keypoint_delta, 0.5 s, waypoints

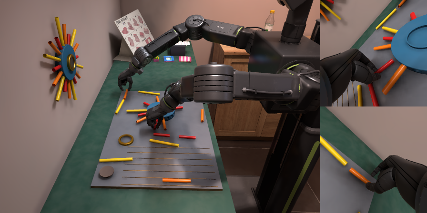R -177 592 1069, 0 100 0, -100 0 3, 10, tips 13 23 104, 12 55 105, 6 37 62, -8 33 56, -18 33 50. L -20 602 772, 0 100 0, 99 -1 -14, 0, tips 14 -30 104, 13 -48 106, 5 -37 56, -9 -35 49, -18 -34 45. Base. Camera 635, 0 55 84, 100 0 0

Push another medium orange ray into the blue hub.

R499519499495500501510501500t500505500i501494500m500500500r500500500l500500500 L505498508500501500500501500t499494498i501506498m500500500r500500500l500500500 B500500500
